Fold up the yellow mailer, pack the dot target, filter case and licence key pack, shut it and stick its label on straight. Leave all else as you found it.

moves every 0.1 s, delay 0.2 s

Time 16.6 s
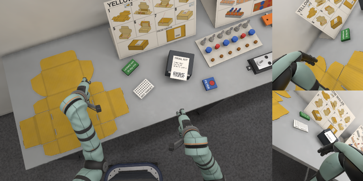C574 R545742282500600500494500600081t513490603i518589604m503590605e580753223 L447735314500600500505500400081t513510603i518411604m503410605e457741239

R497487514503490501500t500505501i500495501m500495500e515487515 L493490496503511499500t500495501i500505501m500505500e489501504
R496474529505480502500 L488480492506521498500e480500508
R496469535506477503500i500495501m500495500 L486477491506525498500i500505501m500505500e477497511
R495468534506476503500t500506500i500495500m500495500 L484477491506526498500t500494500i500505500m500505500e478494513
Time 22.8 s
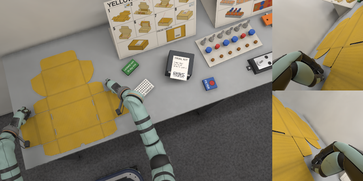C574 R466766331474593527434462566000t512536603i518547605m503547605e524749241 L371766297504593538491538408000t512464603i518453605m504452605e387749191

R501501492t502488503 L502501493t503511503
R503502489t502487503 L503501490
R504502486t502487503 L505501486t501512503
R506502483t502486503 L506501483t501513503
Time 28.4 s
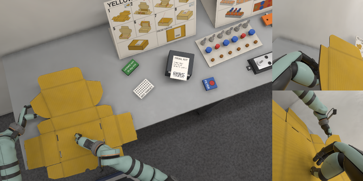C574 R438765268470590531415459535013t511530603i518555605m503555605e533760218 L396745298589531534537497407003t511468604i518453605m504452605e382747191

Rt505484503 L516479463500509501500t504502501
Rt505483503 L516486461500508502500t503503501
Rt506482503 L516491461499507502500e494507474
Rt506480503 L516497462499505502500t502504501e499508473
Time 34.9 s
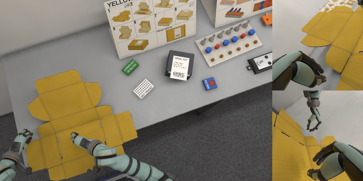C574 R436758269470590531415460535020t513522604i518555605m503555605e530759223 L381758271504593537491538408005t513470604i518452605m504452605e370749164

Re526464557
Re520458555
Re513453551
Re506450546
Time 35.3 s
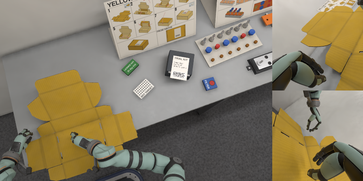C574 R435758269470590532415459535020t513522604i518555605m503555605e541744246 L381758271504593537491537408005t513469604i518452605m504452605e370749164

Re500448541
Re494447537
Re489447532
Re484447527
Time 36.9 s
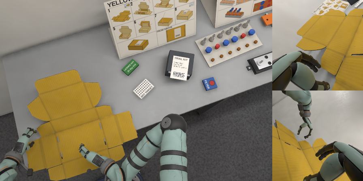C574 R450753251455580540434440545064t513501605i518578606m503578605e534708271 L387758268504595531481531407049t512491605i518429606m504431605e367747166

R515498478502505507500e506529486 L538498488488520504500m500497500
R512499481500504505500e485512497 L540498488487521505500
R509502485500502503500e466496507 L540498489487520505500
R505507489e478501502 L539500491488519504500
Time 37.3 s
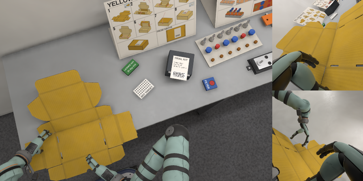C574 R457752240450573546446432549070t513498605i518581605m503581605e535719267 L403758263503599513453513413069t513502605i518420605m503420605e363741175

R503515491e499514493 L536501492489518504500
R502522494e506517490 L533501492490516503500
R501524498e507514491 L528502493492513502500
R499523500e505510493 L519505496494509502500
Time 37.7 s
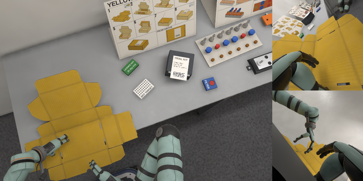C574 R458757236449572547447431549070t513498605i518581605m503581605e530723265 L419759258497600496431495428070t513502605i518420605m503420605e365737189

R496520504 L511508497496505501500
R491512509 L505511498
R487506513 L501513499
R487502515 L500512499
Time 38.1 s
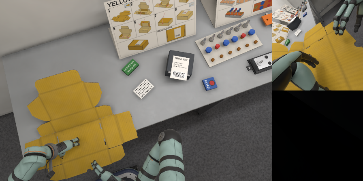C574 R457767238449572547447431549070t513498605i518581605m503581605e531726264 L426762256494599488423488438070t513502605i518420605m503420605e368737193

R489497513e491488507 L500509499
R494488508e494488508 L499509499m500498501
R497481505500500499500e499487507
R498478506e502486507 Lm500497502
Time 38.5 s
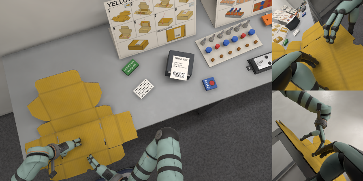C574 R452767243449572547447430549070t513498605i518581605m503581605e528721266 L426765257495599490423490437069t513502605i517420605m503421604e369739191

R498477509498501497500e502481509
R497479513494501493500
R495482516491502490500t498505501 Lm500496503
R494486517489502488500t497506501
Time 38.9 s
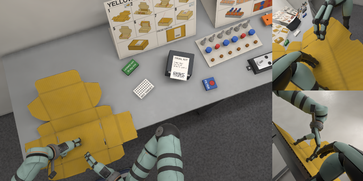C574 R451759246452575545445434551074t515494604i518581605m503581605e528713270 L426765257496599491423491437069t513502605i517419605m503421604e369739191

R494490519487502486500e496460511
R495495520485503484500t496507501e494456510 Lm501495503
R496500520483505483500e492458507
R497504518480506481500t496506500e491461505 Lm501494503
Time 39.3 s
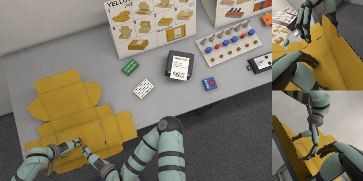C574 R450755253469590531436456563073t514496604i518581605m503581605e527697275 L426765257496600491423491437069t513502605i518419605m503421604e369739191

R499507515479507481500e490466503
R503509509479508482500t497505500e490474501
R506509504479508483500e491481500
R507508501479507485500t498503501e494485500 Lm500494502
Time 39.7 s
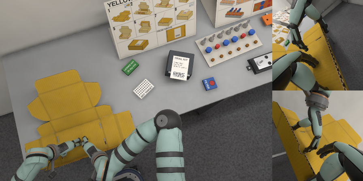C574 R450758259497600504437495577069t513500604i518581605m503581605e523683276 L426765257496600491423491437069t513502605i518419605m504421605e369739191

R506506499479505488500t498502501 Lm500493502
R503504499482504494500t498501501
R500505500486503498500t498501500
R500507501
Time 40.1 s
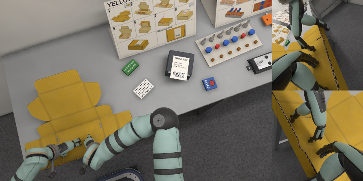C574 R452761257516595473447531579069t512500605i518581605m503581605e521679276 L426765257496600492423492437070t513502605i518419605m504420605e369739191

R501508501t499503500 Lm501492502
R502507500499500500500t500504501
Lm501492502
hold
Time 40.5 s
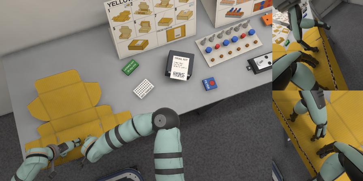C574 R452762257515592465448538577071t511497604i518580605m503580605e522680276 L426765256496600492423491437070t513502605i518419605m503420605e369739191

Rt501506501
Le509507500
Rt501507501m501502501 Le523519496
Lm501492501e535527494
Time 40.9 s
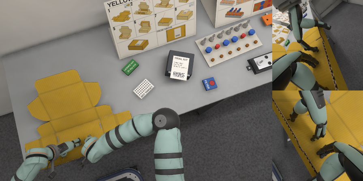C574 R452762257515593465448537577071t512497604i517581605m503580605e522680276 L426765256496600492423492437070t513502605i518419605m503420605e370740190

Le541527494
Rt500506501 Le545524496
Le548520497
Rm500502501 Le542514498
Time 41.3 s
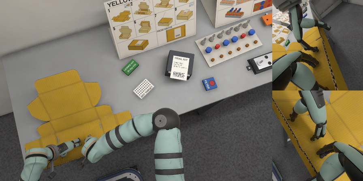C574 R452762257515593465448537577070t513498604i518581605m503580605e522680276 L426765256496600492423492437070t513502605i518419605m503419605e387752187

Rm500502502
hold
Rm500503502
Lm501492501
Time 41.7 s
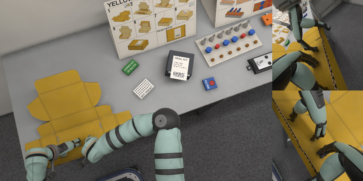C574 R452762257515593466448537577069t513498604i518581605m503580605e522680276 L426765256496600492423492437070t513502605i518419605m503419605e397755186

hold
L499502500
R501508500497500499500 L498492499e484493507
Rm500504501 L495482499498498501500m502493501e477489509
R502509499497500498500m500506501 L491475498499495498500m500503500
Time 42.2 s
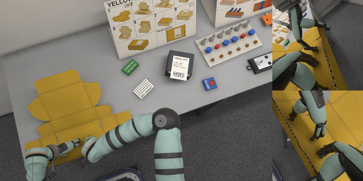C574 R452762257515593465448537577069t513498604i518581605m503578606e522680276 L426763256495599490423490437073t513502605i518419605m504414606e394754187

Rt501504502 L484472496500487490500m499506499
Rm500508500 L475470496501476480500m499507499e491504483
Rt501504501m500509500 L469472496502469472500e500511474
Rm500509500 L466476496503467469500e509515469
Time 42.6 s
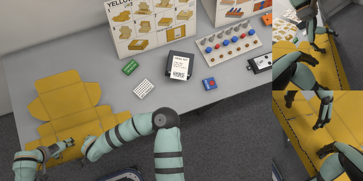C574 R452762257515592465448538577068t513498605i518580606m504578606e522680276 L419751255512599491437501422071t513502605i518419605m504418606e387752186

Rt500503500i500498500m500500501 L469485492503466469500e511516460
Rt500507501i500494501m500497500 L476495485502465468500e512516446
Rt500508501i500493501m500496500 L481502478502466467500e518514436
Rt500505501i500496501m500498500 L484506473501466467500e524509429
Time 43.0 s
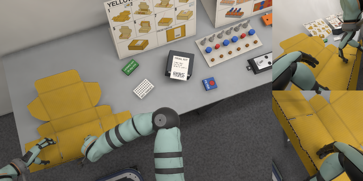C574 R452762257515593465448537577066t513500605i518579605m504576605e522680276 L408744252557581513490522403070t513502605i518419605m504419605e391759168

Rt500501500i500498500m500500499 L488510475499472471500e520502438
R504508497497500498500t500498500i500499500m500502500 L492514482496482476500e515498457
Rt500497500i500499500 L495524492494491481500e504496472
Rt500497500i500500501 L497537500493498486500
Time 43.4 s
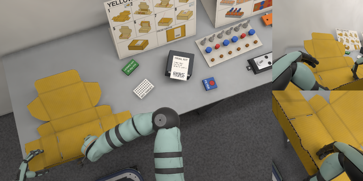C574 R452762257514593465448537577064t513501605i517579605m504575605e522681276 L403747243576552538537513408070t513502605i518420605m504419605e398761142

R503508498t500498500m500501500 L496533510494500492500
Ri500501500 L495515524497500497500
Rt500504501i500499500 L502503535
Rt500509501i500496500m500498500 L513498541
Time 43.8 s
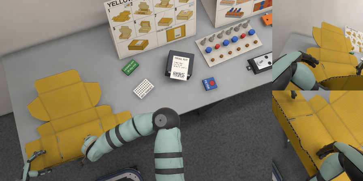C574 R452762257514593465448537577070t513495605i517579606m503577605e522681276 L401759247582544536540500408070t513502605i518420605m504419605e397760143

Rt500515502i500492501m500496500 L526498533e502502526
Rt500512501i500493501m500497500 L538498515e503501506
Rt500506501i501496501m500499500 L538498501t503497501e507502495
Rt501500500i502503500m500502500 L532500496t506495501e510502493
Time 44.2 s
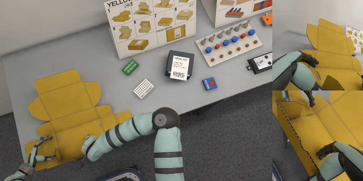C574 R452762258515592465448537577057t512503606i516572606m504573605e522681276 L410759260582544535539500408073t508505603i518420605m504419605e396761153

R502507497497500498500t501497500i502505500 L506499498t505497501e489497494
Rt501496499i501506499m500503500 L475499502
Rt500496499 L453498498501501498500t502501500
R501507498i501506500 L442498490502502497500t500502500e461485490
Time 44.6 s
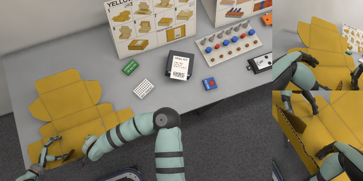C574 R452762257514592464448538576060t513501606i516573606m504574605e522681276 L413759260582545536540500408068t514500605i518420605m504419605e391760152

Rt500498500i501507500m500504501 L443499492501503496500t498502500e467485496
Rt500499500 L448500503500504493500e472486511
Rt500499500 L460505518497502491500e479489526
L474512532493500491500e487493538
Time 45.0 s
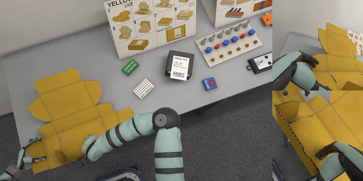C574 R452762257515592464448538577065t513496605i516573606m503574605e522681276 L389759258587538532535499406070t513502605i518420605m504419605e376753152

L496511532494499493500e498497533
Ri502508499 L520505522497499497500e507503518
L532494508495497499500e505503502
L531483496488495499500e494498491
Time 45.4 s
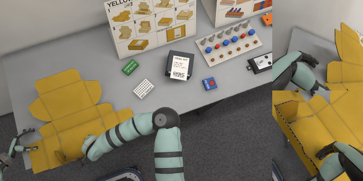C574 R452763258515592464448538576065t513495604i516572606m503573605e522681276 L386763270591530530534488407070t513502605i518420605m504419605e374752165

L531473490484494499500e486492492
L535467489484495501500e484489500
L539472495485495501500e490492513
L542484505486495500500e501497526
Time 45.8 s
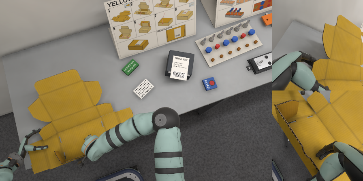C574 R452763257515592464448538577066t513495604i516573605m504574604e522681276 L401752267588537530542470414071t513502605i517418605m504419605e370749162

L537496516485495497500e508499536
L528503525483493494500i501502500e511497541
L509502513492497497500
L485495489509505504500i501501500
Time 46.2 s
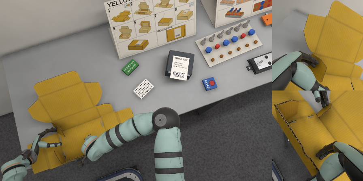C574 R452763257515592464448538577066t513495604i516573605m504574604e522681276 L416750273587541529548449429070t513502605i518419605m504419605e372748176

L468494469517506505500
L460498459515502502500
L463503452511497499500i499499500e501503433
L472507447509494497500
